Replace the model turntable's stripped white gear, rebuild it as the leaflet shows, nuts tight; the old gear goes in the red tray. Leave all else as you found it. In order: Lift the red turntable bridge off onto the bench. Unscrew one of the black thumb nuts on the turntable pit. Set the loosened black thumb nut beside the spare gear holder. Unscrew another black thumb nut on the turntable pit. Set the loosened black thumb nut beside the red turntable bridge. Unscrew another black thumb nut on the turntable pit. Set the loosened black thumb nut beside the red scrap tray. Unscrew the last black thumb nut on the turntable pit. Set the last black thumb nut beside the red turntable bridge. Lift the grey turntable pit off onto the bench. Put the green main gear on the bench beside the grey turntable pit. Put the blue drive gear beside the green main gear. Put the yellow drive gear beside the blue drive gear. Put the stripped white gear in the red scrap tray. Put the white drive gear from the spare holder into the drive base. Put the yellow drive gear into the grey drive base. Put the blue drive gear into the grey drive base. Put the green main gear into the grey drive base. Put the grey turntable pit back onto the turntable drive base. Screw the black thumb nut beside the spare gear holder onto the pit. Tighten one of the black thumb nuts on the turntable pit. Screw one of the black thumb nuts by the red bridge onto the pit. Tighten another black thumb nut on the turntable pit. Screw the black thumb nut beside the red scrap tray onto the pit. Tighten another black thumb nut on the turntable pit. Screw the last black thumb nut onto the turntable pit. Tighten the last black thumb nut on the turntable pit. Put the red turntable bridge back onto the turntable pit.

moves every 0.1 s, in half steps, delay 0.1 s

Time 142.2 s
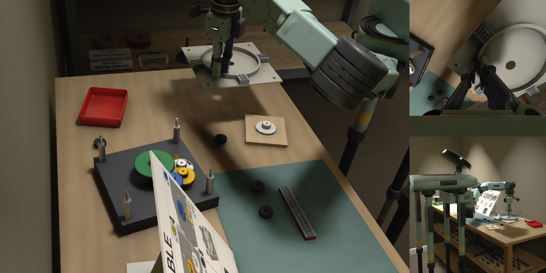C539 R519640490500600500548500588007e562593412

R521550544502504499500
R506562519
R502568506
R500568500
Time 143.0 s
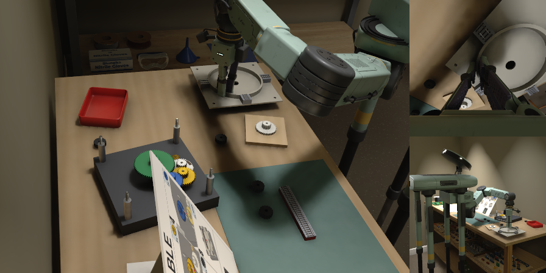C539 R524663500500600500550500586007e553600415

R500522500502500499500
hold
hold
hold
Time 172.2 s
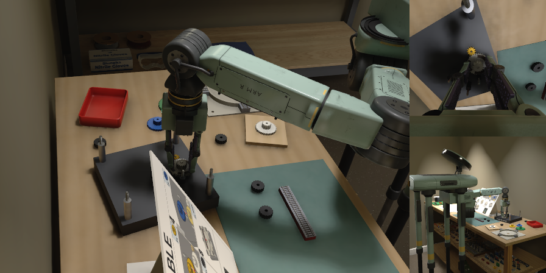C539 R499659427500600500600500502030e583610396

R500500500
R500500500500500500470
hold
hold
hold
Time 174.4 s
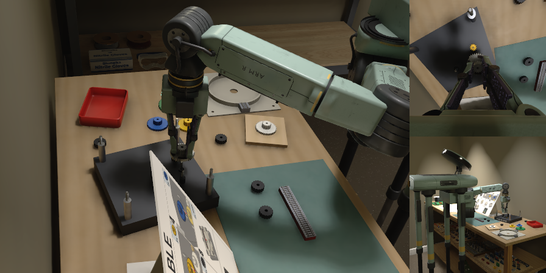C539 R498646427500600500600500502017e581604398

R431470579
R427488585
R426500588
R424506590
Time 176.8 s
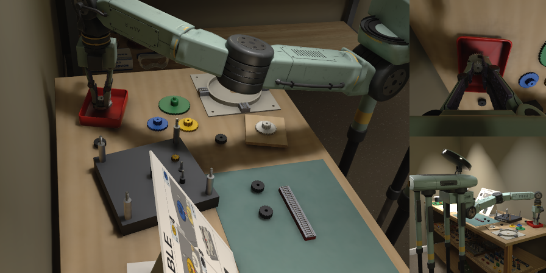C539 R447664488500600500600500502017e527612446

R500508500
hold
hold
R500500500500500500514
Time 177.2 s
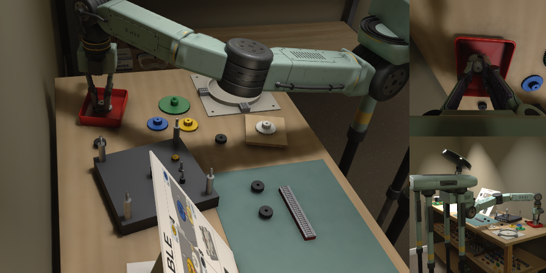C539 R447667488500600500600500502017e527613445

hold
hold
hold
R500494500
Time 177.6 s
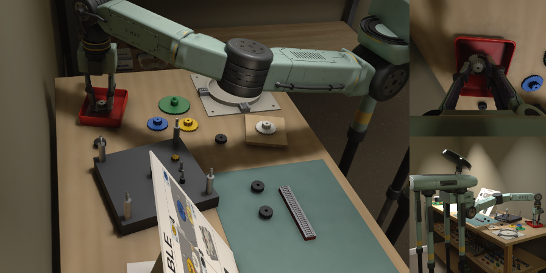C539 R447667488500600500600500502031e527613445

R500466500
R500434500
R500420500
R500428500
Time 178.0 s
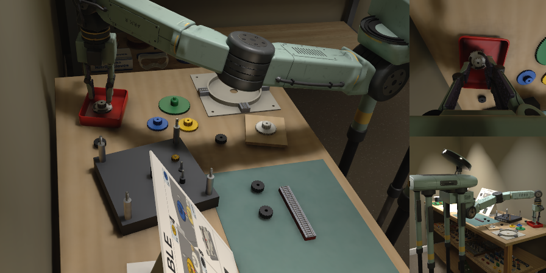C539 R447658488500600500600500502031e527610446

R500456500
hold
hold
hold
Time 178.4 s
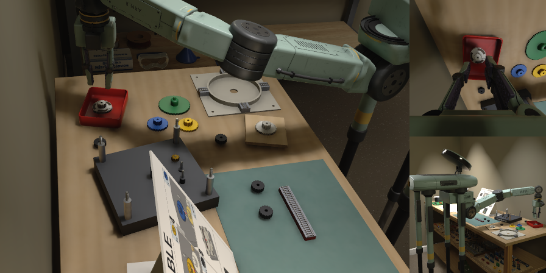C539 R447650488500600500600500502031e527605449

hold
B500501500
B500505500
B500512500
B501521500
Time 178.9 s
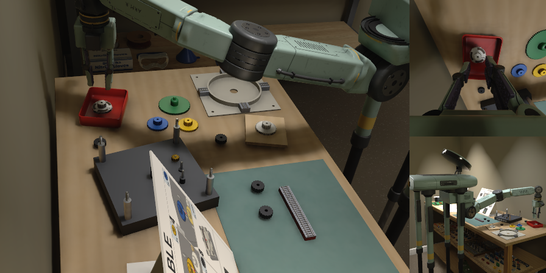C539 R448651487500600500600500502031e528605448

B501530500
B501536500
B501539501
B502539501
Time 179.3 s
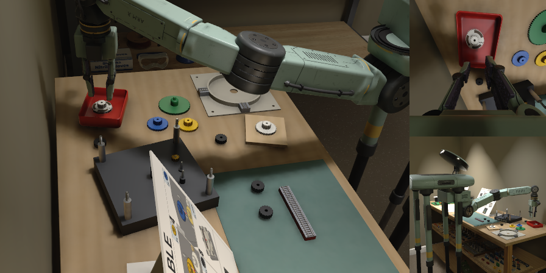C539 R450651474500600500600500502031e530605438

B502537500
B501532500
B500525500
B500518500
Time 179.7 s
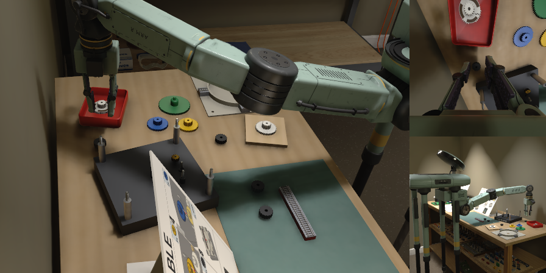C539 R453651460500600500600500503031e533605422

hold
hold
hold
hold
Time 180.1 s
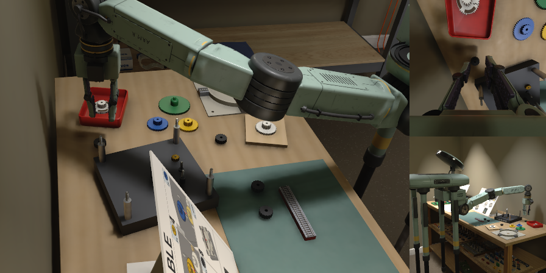C539 R454651457500600500600500502031e534605418

hold
hold
hold
R531490505
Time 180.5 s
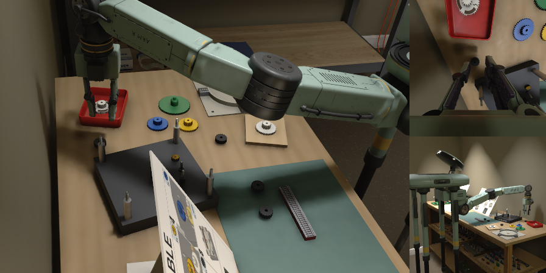C539 R454651457500600500600500502031e534605418

R562480509
R588470513
R599466514
R606466516
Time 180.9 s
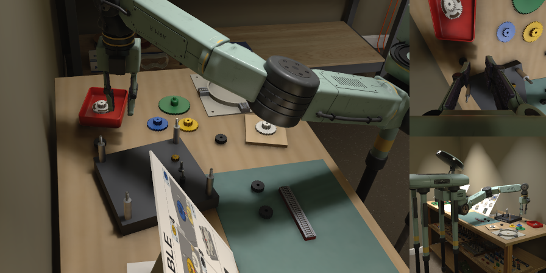C539 R467646459499600500600501502031e539602410

R609470517
R609476517
R611482516501502497500
R608492515
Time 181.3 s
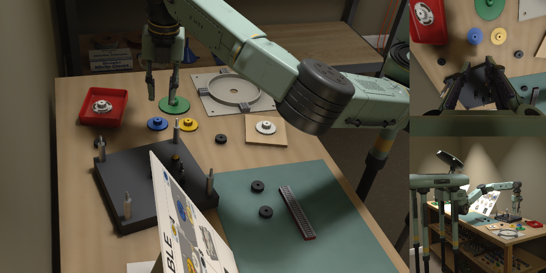C539 R489641463499600500600501502031e548596398

R609504517
R611518518
R607524518
R607530518
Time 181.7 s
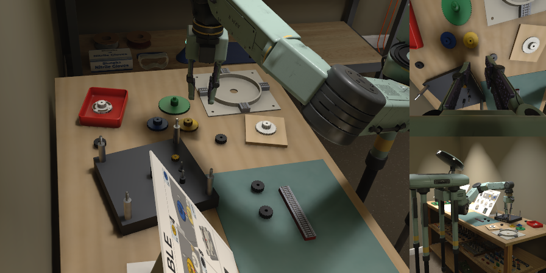C539 R511642466499600500600501502031e557594390

R609532517
R606534516e513522477
R606534516e500538481
R600534516501502497500
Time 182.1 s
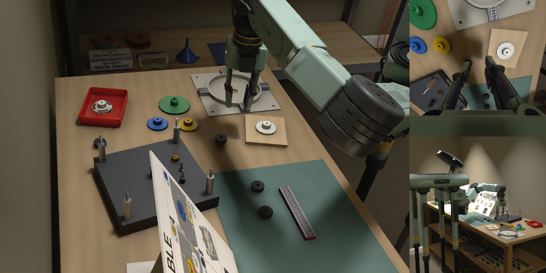C539 R533649470499600500600501502031e562595385

R588532513
R562532509
R533532504
R509524503
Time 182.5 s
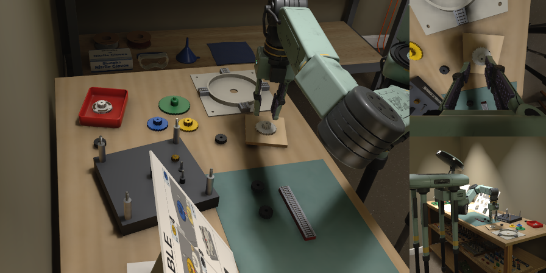C539 R548655472499600500600501501031e563599383

R503514501499500498500
hold
R500502500
hold
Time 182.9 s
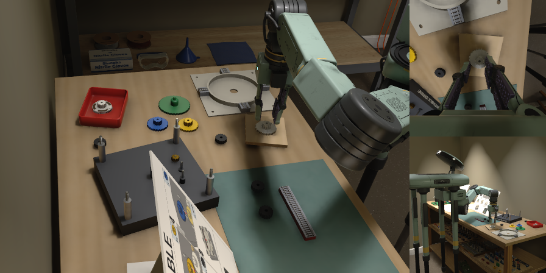C539 R549658472500600500600500501031e562600383

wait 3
R498500501
hold
R499500503
hold
hold
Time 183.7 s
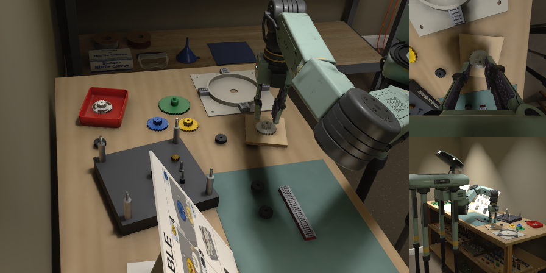C539 R548658472500600500600500501031e562600383

R505516503
R508532504
R506536504
R503526501
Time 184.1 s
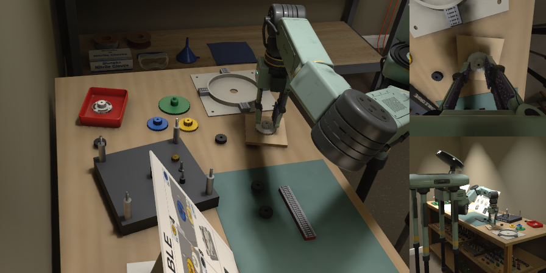C539 R549662473500600500600500501031e561600383

R500514500
R500506500
hold
R500500500500500500469
hold
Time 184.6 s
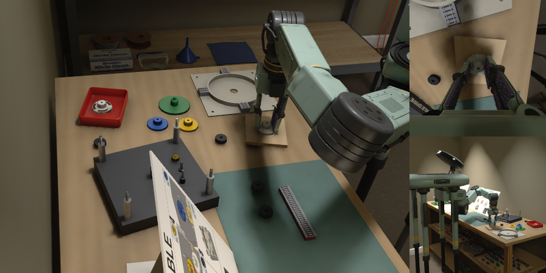C539 R549665473500600500600500501031e560602384

hold
hold
hold
hold
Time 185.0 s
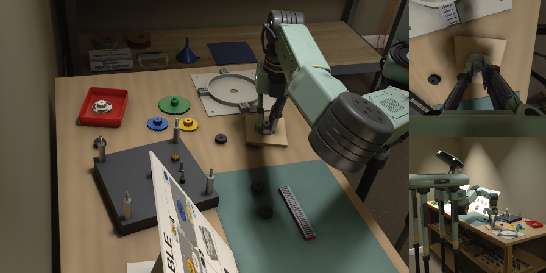C539 R549665473500600500600500501018e560602384

hold
hold
R500498500
R500488500
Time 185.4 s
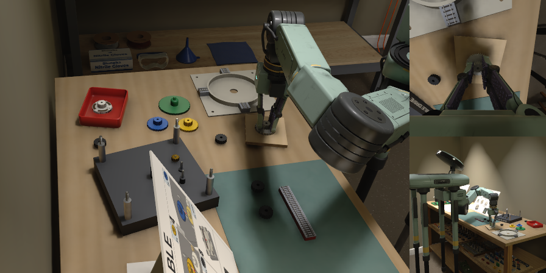C539 R549665473500600500600500501017e560602384

R500478500
R500474500
R500476500
R500484500
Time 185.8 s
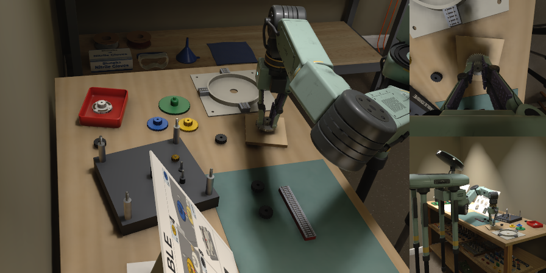C539 R549661473500600500600500501017e561600384

hold
hold
hold
R480482483
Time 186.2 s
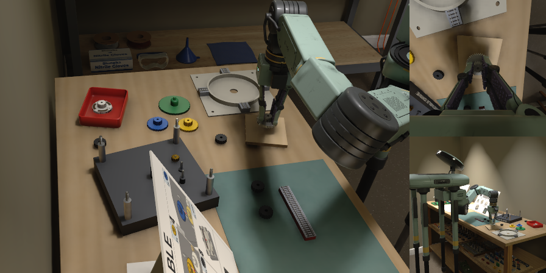C539 R549659473500600500600500501017e561599384

R458462463
R437452443
R423454433
R419456427
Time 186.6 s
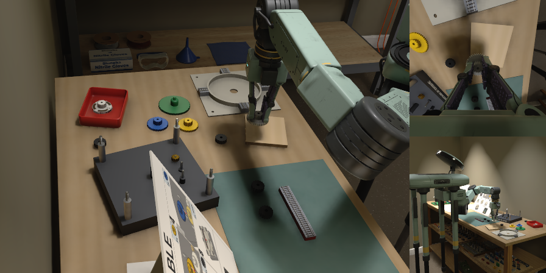C539 R540652465500600501600500501017e566601380

R417456426
R419458427498498501500
R414460425
R414468425e512484498
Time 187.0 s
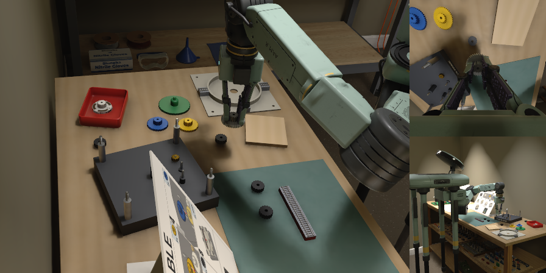C539 R524643450501600501600499502017e571603376

R414476423e512472504
R414488423e504482505
R417504426
R436530445
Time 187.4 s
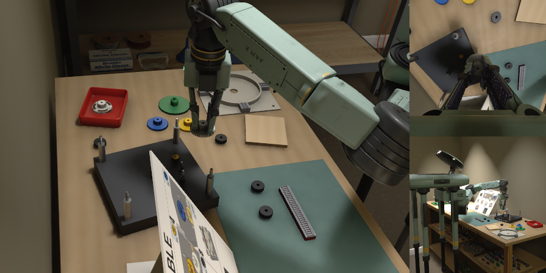C539 R507639434501600501600499502017e572600376

R457550464499498503500
R480560483
R491560492
R497538499
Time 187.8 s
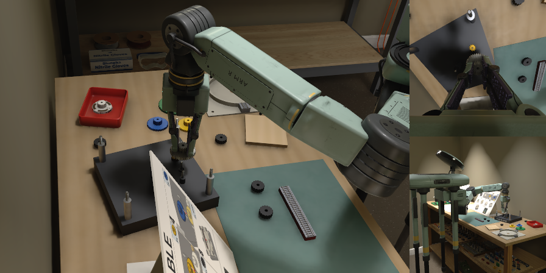C539 R499649427500600500600500503017e570605375

R501514502
hold
hold
hold
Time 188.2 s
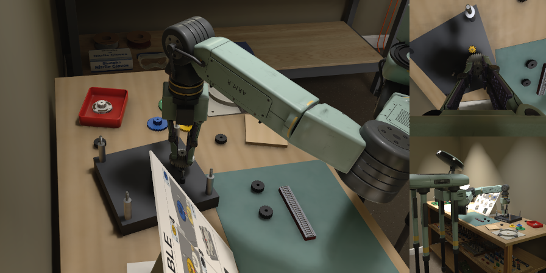C539 R499652427500600500600500503017e570607374

hold
R500500500
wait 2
R500504500
R499508498
R499512498
R500514500
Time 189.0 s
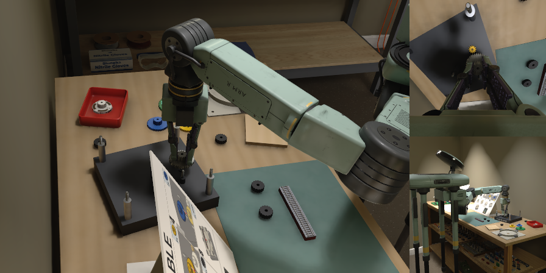C539 R499653427500600500600500503017e570607374

R500520500
R500524500
R500522500
R500516500
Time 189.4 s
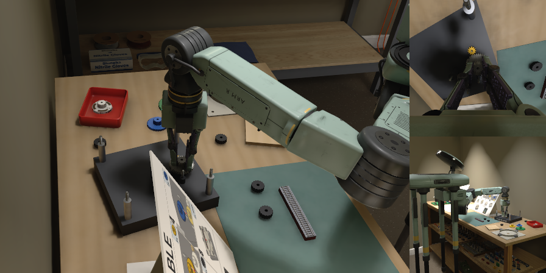C539 R499657427500600500600500503017e570609374

R500508500
hold
hold
R500500500500500500513
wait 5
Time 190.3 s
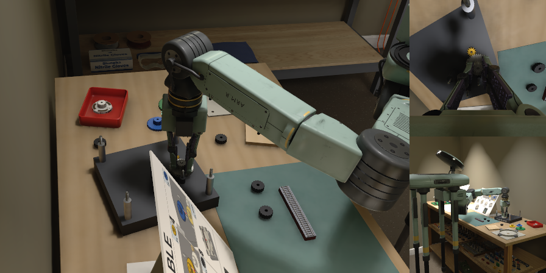C539 R499659427500600500600500503017e570610373

hold
hold
hold
hold
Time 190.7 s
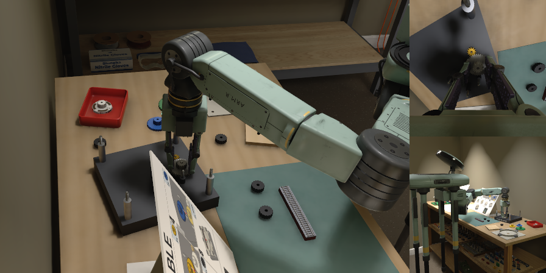C539 R499659427500600500600500503030e570610373

R500484500
R500456500
R501428508
R502414525
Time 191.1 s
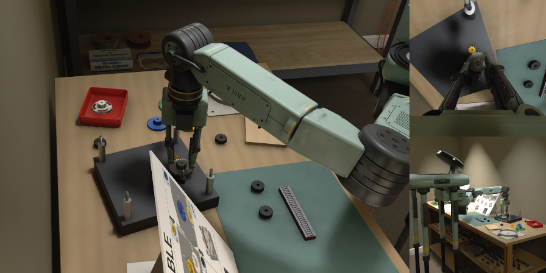C539 R499653427500600500600500503030e570608374

R504424549
R505456578500502500500
R507484599
R508496609
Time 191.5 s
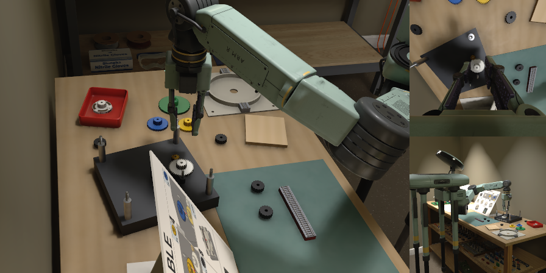C539 R499641439500600500600500502030e566600379

R507500605
R507506605500502500500
R508522601
R506544590502502499500
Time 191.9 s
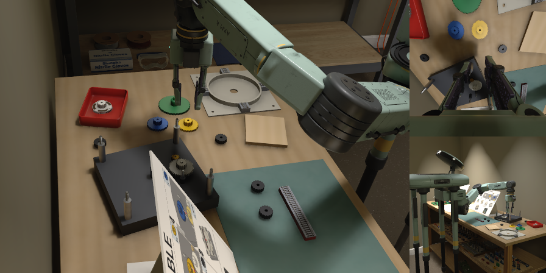C539 R501641461500600499600500501030e556597389

R505564572
R504576549
R503572528
R502554512500502500500
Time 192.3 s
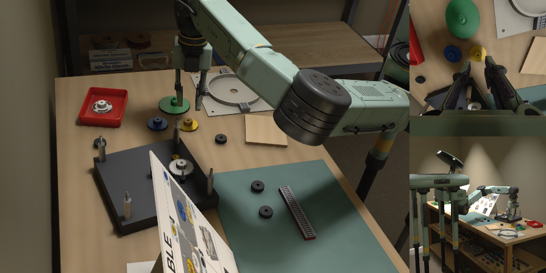C539 R502654474500600500600500500030e548600397

R501534504
R500518500
R499508498
hold
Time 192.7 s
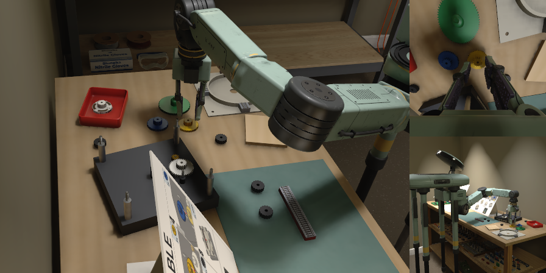C539 R502661475500600499600500499030e546604397

R500500500
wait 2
R500518500
R500534500
R500536500
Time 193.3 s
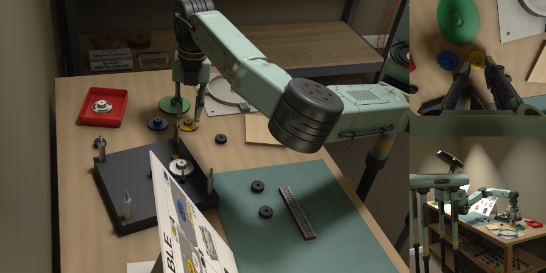C539 R502663475500600500600500500030e546605397

R498524501
R500514500
hold
hold
